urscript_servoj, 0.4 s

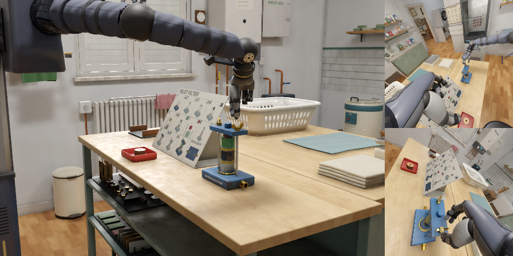R joints 66 74 -78 65 126 -64 -75, 516 -516 241, -1 1 -100, 61 80 0, 28, tips 15 25 125, 24 68 125, 6 68 125, -10 40 66, -22 39 59. L joints 95 28 -53 105 100 -85 40, 425 -8 592, -26 -23 -94, -67 75 0, 47, tips 15 -4 125, 15 -89 126, 6 -43 74, -10 -40 66, -21 -39 59. Torso joints 926. Camera -324 -1482 436, 56 81 -19, 82 -57 0
servoj([1.1504, 1.2955, -1.3640, 1.1335, 2.1961, -1.1090, -1.3142]) # right
rq_move(181) # right
set_thumb([0.015, 0.025, 0.125]) # right
set_index([0.024, 0.068, 0.125]) # right
set_middle([0.006, 0.068, 0.125]) # right
set_ring([-0.010, 0.040, 0.066]) # right
set_little([-0.022, 0.039, 0.059]) # right
servoj([1.6509, 0.4969, -0.9272, 1.8267, 1.7400, -1.4853, 0.6911]) # left
rq_move(129) # left
set_thumb([0.015, -0.004, 0.125]) # left
set_index([0.015, -0.089, 0.126]) # left
set_middle([0.006, -0.043, 0.074]) # left
set_ring([-0.010, -0.040, 0.066]) # left
set_little([-0.021, -0.039, 0.059]) # left
set_torso([0.926])

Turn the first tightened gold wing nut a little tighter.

servoj([1.1510, 1.2608, -1.3533, 1.0670, 2.2082, -1.1860, -1.4153]) # right
rq_move(180) # right
set_thumb([0.015, 0.026, 0.125]) # right
set_little([-0.021, 0.039, 0.060]) # right
servoj([1.6511, 0.4959, -0.9276, 1.8259, 1.7402, -1.4855, 0.6912]) # left
set_index([0.015, -0.088, 0.126]) # left
set_ring([-0.010, -0.041, 0.066]) # left
set_little([-0.021, -0.040, 0.059]) # left
